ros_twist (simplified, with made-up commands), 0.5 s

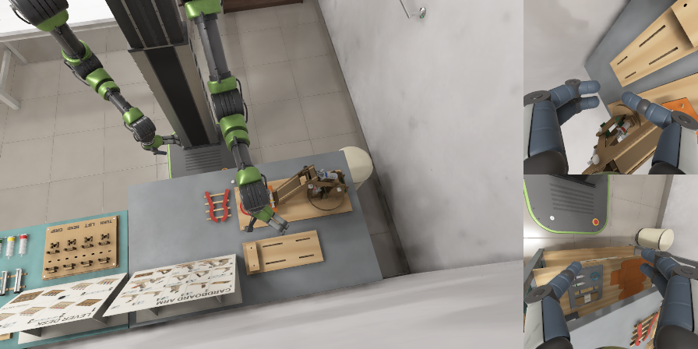R 235 -56 834, -13 48 -87, -15 86 49, 84, tips 0 -51 146, 12 50 147, -12 50 147. L 737 354 1055, 45 47 -76, -53 -54 -65, 27, tips 0 22 129, 12 -22 131, -12 -22 131. Base. Camera 936 276 2096, -36 5 -93, 17 99 -1

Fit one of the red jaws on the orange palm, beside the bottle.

right_twist: {linear: {x: 0.000, y: -0.001, z: 0.000}, angular: {x: 0.00, y: 0.00, z: 0.00}}
right_gripper: {position: 0.084}
right_thumb: {thumb_x: 0.000, thumb_y: 0.000, thumb_z: 0.000}
right_index: {index_x: 0.000, index_y: 0.000, index_z: 0.000}
right_middle: {middle_x: 0.000, middle_y: 0.000, middle_z: 0.000}
left_twist: {linear: {x: -0.021, y: -0.154, z: -0.069}, angular: {x: 0.23, y: 0.20, z: -1.06}}
left_gripper: {position: 0.027}
left_thumb: {thumb_x: 0.000, thumb_y: 0.000, thumb_z: 0.000}
left_index: {index_x: 0.000, index_y: 0.000, index_z: 0.000}
left_middle: {middle_x: 0.000, middle_y: 0.000, middle_z: 0.000}
cmd_vel: {linear: {x: 0.000, y: 0.000}, angular: {z: 0.000}}
